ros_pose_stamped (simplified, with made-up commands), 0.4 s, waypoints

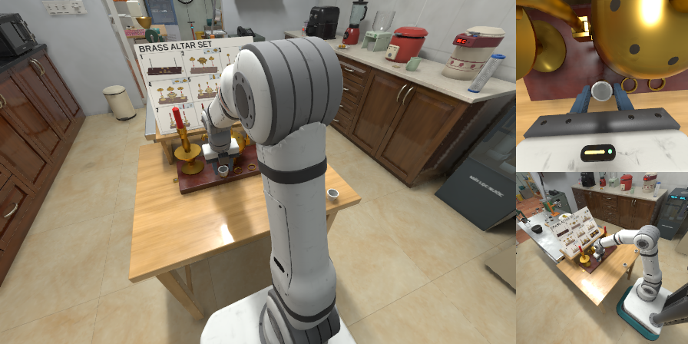R 550 22 56, 17 -1 -98, -3 -100 0, 44. Base. Head -23 43. Camera 0 118 550, 67 -29 -68, -39 -92 0
pose: {position: {x: 0.5502, y: 0.0215, z: 0.0561}, orientation: {x: 0.996, y: -0.017, z: 0.088, w: 0.003}}
gripper: {position: 0.0435}
base: {forward: 0.0000, left: 0.0000, turn_left: 0.000}
head: {pan: -0.402, tilt: 0.751}

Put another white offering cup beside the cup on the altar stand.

pose: {position: {x: 0.5466, y: 0.0199, z: 0.0751}, orientation: {x: 0.996, y: -0.006, z: 0.088, w: 0.002}}
